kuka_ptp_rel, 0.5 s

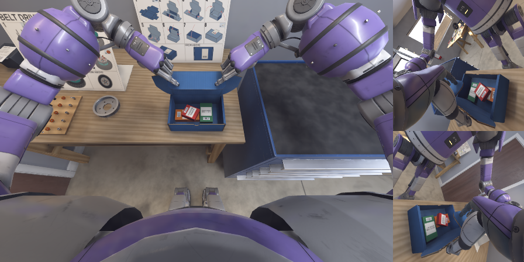R joints 68 46 -53 94 112 -80 -95, 432 -109 203, 23 33 -92, -61 78 12, 51, tips 15 3 125, 15 95 126, 6 44 73, -10 40 64. L joints 62 41 -44 93 106 -87 -93, 432 105 202, 23 -32 -92, 62 78 -12, 58, tips 15 2 125, 15 -98 125, 6 -44 74, -10 -40 66. Torso joints 525. Base. Head 0 66. Camera 81 0 537, 41 0 -91, 0 -100 0

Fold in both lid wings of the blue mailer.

R: PTP_REL {A1 -2.89, A2 4.71, A3 -1.14, A4 6.38, A5 -1.77, A6 11.96, A7 17.96}
R: GRIP(21.8)
R: SET_thumb({thumb_x -0.1, thumb_y 8.7, thumb_z -0.8})
R: SET_index({index_x 0.8, index_y -9.2, index_z -1.2})
R: SET_middle({middle_x 0.0, middle_y 0.1, middle_z -4.7})
R: SET_ring({ring_x 0.0, ring_y 0.1, ring_z -4.4})
L: PTP_REL {A1 -5.02, A2 3.90, A3 1.37, A4 6.91, A5 -3.28, A6 10.90, A7 18.69}
L: GRIP(33.0)
L: SET_thumb({thumb_x 0.5, thumb_y -16.4, thumb_z 0.8})
L: SET_index({index_x -0.1, index_y 15.0, index_z 1.1})
L: SET_middle({middle_x 0.0, middle_y -0.1, middle_z -4.9})
L: SET_ring({ring_x 0.0, ring_y -0.1, ring_z -4.6})
